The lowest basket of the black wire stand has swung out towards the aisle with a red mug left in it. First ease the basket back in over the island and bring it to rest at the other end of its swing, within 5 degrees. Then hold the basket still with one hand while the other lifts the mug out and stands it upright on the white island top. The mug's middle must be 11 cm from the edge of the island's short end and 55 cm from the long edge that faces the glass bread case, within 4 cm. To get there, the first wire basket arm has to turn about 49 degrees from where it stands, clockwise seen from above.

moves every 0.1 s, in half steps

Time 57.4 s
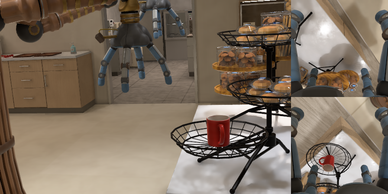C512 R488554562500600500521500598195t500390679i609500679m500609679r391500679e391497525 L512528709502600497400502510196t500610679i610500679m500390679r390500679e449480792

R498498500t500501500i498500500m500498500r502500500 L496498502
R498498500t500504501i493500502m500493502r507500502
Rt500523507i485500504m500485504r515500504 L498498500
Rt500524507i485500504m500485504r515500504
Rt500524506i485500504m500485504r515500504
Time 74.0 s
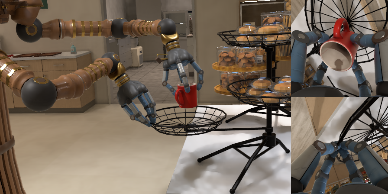C512 R497609634551585483580447472000t500491679i513504680m500511679r487498680e412559555 L540584665524591467403525497074t500547678i547501678m500454678r451500679e463520774

Rt496520487 L531496601500492500500
Rt496520487i479487487 L529498600500494500500
Rt496520487 L529496600500494500500
Rt496520487 L531496601500492500500
Rt496520487 L531504599500490500500
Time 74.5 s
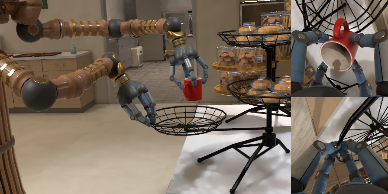C512 R498608634551585483580447472000t500491679i513504680m500511679r487498680e412559555 L549584693526591468404525490074t500547678i547500678m500454678r451500679e456521790

Rt496520487 L528514596500488500500
Rt496520487i480487487 L526538576502488500500
Rt496520487 L521570544502490500500
Rt496520487 L518592520500492500500
Rt496520487i480487488 L517600508
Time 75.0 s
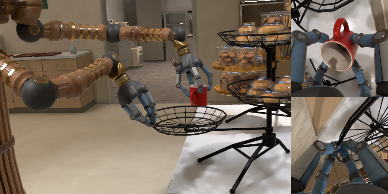C512 R498609634551585483580447473000t500491679i513504680m500511679r487497680e412559555 L557599711529591471405524481074t500547678i547500678m499454678r451500679e453529794

Rt496520487 L519600504502498498500e507564467
Rt496520487e506492501 L518600502502498498500
Rt496520487 L516598502
Rt496520487 L516594502
Rt496520487 L512584503
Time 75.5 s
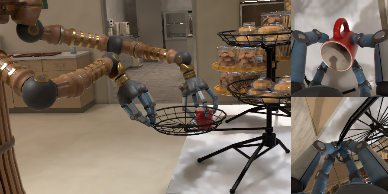C512 R498608634551585483580447472000t500491679i513504680m500511679r487497680e412558554 L563628713529591471405524480074t500547678i547500678m499454678r451500679e453544786

Rt496520487 L508568501
Rt496520487 L504548500
Rt496520487 L502530498
Rt496520487 L500516498500498500500
Rt496520487
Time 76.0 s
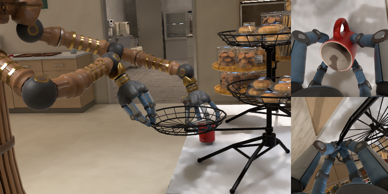C512 R498608634551585483580447472000t500491679i513504680m500511679r487497680e412558554 L565642713529591472405524479074t500547678i547500678m499454678r451500679e454551781

Rt496520487 L496496498
Rt496520487
Rt496520487
Rt496520487
Rt496520487
Rt496520487 L498494496
Rt496520487
